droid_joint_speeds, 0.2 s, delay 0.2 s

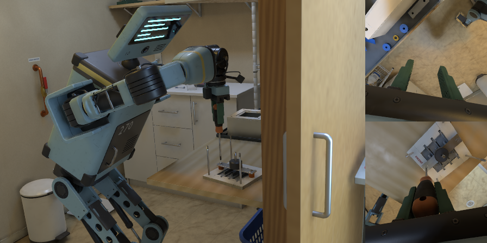R joints 139 20 -90 94 107 -95 34, 488 -48 197, 1 0 -100, 66 -75 0, 31. L joints 139 103 -83 130 -76 112 146, 288 468 168, -1 0 -100, -90 -44 1, 46. Torso joints 354. Base. Camera 913 -1280 542, -40 88 -26, 92 40 -7

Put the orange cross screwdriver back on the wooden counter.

[0.05, 0.00, 0.09, -0.04, 0.07, -0.07, -0.05, 1.00, -0.09, -0.47, 0.06, 0.01, 0.33, -0.17, 0.44, 0.54, 0.000, 0.000, 0.000, 0.00]
